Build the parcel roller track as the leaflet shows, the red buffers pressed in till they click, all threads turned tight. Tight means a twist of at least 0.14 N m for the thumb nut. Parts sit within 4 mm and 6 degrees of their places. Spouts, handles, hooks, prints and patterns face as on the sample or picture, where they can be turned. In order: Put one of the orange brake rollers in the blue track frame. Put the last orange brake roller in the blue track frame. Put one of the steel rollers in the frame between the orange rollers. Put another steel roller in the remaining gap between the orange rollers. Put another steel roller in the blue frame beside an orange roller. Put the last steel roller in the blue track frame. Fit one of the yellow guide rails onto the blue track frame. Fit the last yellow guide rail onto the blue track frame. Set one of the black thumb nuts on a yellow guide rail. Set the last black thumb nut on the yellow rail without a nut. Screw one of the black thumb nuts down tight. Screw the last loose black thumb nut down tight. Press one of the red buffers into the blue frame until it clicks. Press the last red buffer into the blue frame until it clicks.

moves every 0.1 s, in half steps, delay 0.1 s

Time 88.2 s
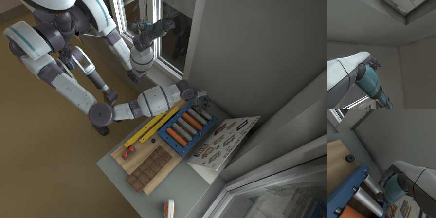C560 R565761400531586459571508570025t522535653i530582655m505579654e427718363 L488622415472427438405531506119t521514652i530370654m506370654e457778481

R443474486512530497500
R429494481514536497500
R429498481514538497500
R431500483514538497500
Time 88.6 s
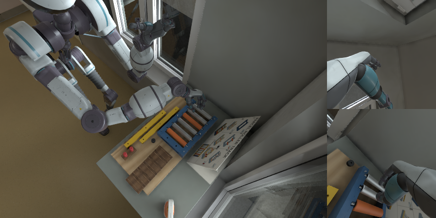C560 R553756397524589460584501554026t522535653i530581655m505581654e419720355 L488622415472427438405531506119t521514652i530370654m506370654e457778482

R432500485514536498500
R430502483514536498500
R429500481514538497500
R429502481514538497500
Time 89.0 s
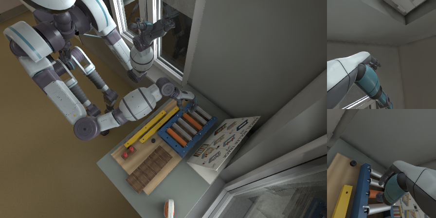C560 R537756393516592465596494527026t522535653i530581655m505581654e406729349 L488622415472427438405531506119t521514652i530370654m506370654e457778481

R431500483514536498500e454530483
R431502481514536498500e457526484
R429500481514538498500
R429502481514538498500
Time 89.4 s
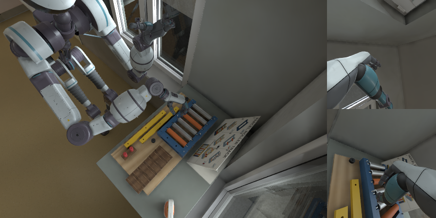C560 R524756390511595471599490504026t522535653i530581655m505581654e399734346 L488622415472427438405531506119t521514652i530370654m506370654e457778481

R429502481512538499500
R431502483512536499500
R430502483512536499500
R429500481514538498500e459524494
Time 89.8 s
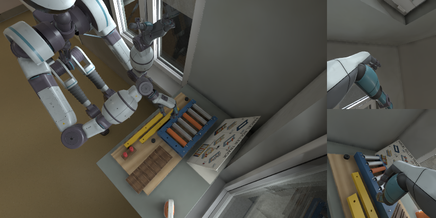C560 R510756386506597478597488477026t522535653i530581655m505581654e389741345 L488622415472427438405531506119t521514652i530370654m506370654e457778481

R429500481514538498500
R429500479514536498500
R429502481512536499500
R429504481512538499500
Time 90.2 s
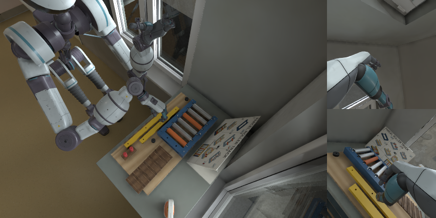C560 R493756382505599488585490449026t522535653i530581655m505581654e377748344 L488622415472427438405531506119t521514652i530370654m506370654e458778481

R430508483512536499500
R440526484512530499500
R453544487508524500500e456526507
R474550494505514503500
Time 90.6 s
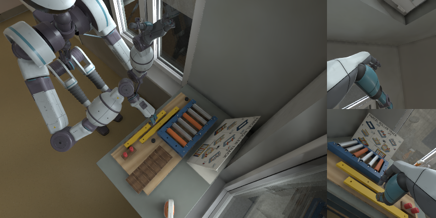C560 R481760379505600496572494431026t522535653i530581655m505581654e368755345 L488622415472427438405531506119t521514652i530370654m506370654e458778481

R491540498
R500530500
R500520500
R500510498
